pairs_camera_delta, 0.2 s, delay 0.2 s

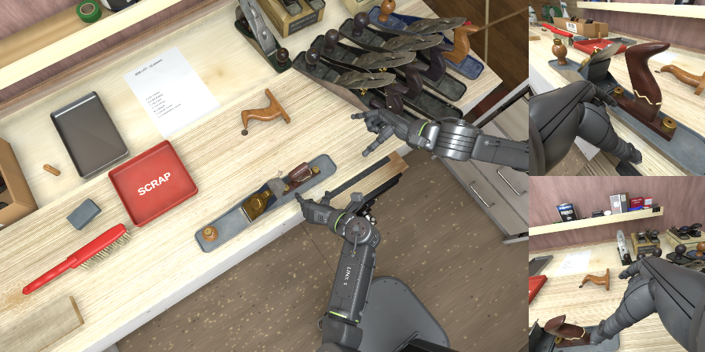R 227 -100 816, -72 34 60, -19 -93 31, 60, tips 13 -11 103, 13 88 104, 5 37 62, -8 34 56, -18 32 51. L 130 52 965, -3 -45 89, 100 -5 1, 52, tips 13 6 104, 13 -79 106, 5 -37 62, -8 -34 55, -18 -33 50. Base. Camera 968, -1 -31 -95

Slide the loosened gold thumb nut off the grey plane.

R: position x=-1 y=+1 z=-1 rotation rx=+0.1 ry=+0.1 rz=+0.0 grip=-1 thumb thumb_x=+0 thumb_y=+0 thumb_z=+0 index index_x=+0 index_y=+1 index_z=+0 middle middle_x=+0 middle_y=+0 middle_z=+0 ring ring_x=-1 ring_y=+0 ring_z=-1 little little_x=+0 little_y=+0 little_z=+0 | L: position x=-37 y=+6 z=+2 rotation rx=+0.0 ry=+0.1 rz=+0.0 grip=+2 thumb thumb_x=+0 thumb_y=+0 thumb_z=+1 index index_x=+0 index_y=-6 index_z=-1 middle middle_x=+0 middle_y=+1 middle_z=+0 ring ring_x=-1 ring_y=+0 ring_z=+0 little little_x=+0 little_y=+0 little_z=+0 | base forward=+0 left=+0 turn_left=+0.0
